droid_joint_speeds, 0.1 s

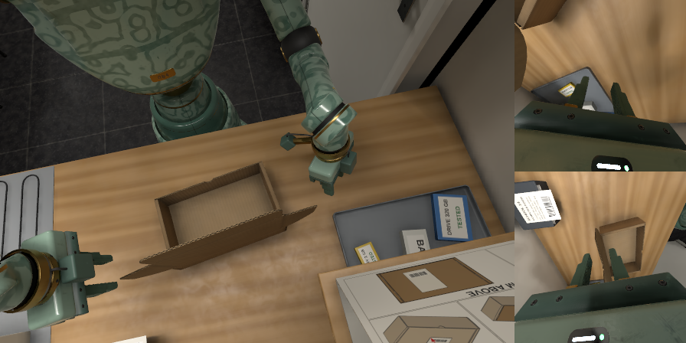R joints 78 23 -49 72 125 -140 5, 574 -167 1068, -1 18 -98, -100 2 1, 33. L joints 33 17 -13 99 65 -135 105, 528 279 904, 27 10 -96, -64 76 -11, 41. Torso joints 357. Base. Camera 681 84 1578, -33 6 -94, 35 94 -6

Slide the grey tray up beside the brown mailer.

[0.00, 0.00, 0.00, 0.00, 0.00, 0.00, 0.00, 0.70, 0.28, 0.00, 0.09, -0.64, -0.29, 0.16, 0.22, 0.62, 0.000, 0.000, 0.000, 0.00]
